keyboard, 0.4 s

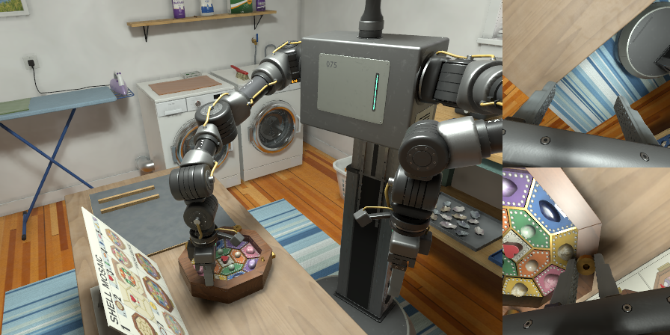R -141 689 725, 0 100 0, 3 0 -100, 23. L 272 549 565, -3 100 1, 42 0 91, 80. Base. Camera 763, -2 46 89, 100 5 0

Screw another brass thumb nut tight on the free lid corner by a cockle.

R> e47 x23
